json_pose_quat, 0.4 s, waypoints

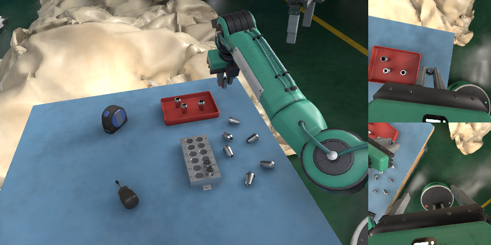R 602 27 220, 0 0 -100, 0 -100 0, 110. L 759 140 81, 29 -29 -91, -71 -71 0, 20. Camera 388 816 545, 49 -61 -62, -82 -57 -7
{"right": {"position": [0.602, 0.027, 0.220], "rotation": [0.001, 1.000, 0.000, -0.001], "gripper": 0.110}, "left": {"position": [0.759, 0.140, 0.081], "rotation": [0.081, 0.903, -0.375, 0.196], "gripper": 0.020}}

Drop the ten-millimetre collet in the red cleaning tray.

{"right": {"position": [0.603, 0.027, 0.219]}, "left": {"position": [0.817, 0.179, 0.069], "rotation": [0.081, 0.903, -0.374, 0.197], "gripper": 0.000}}
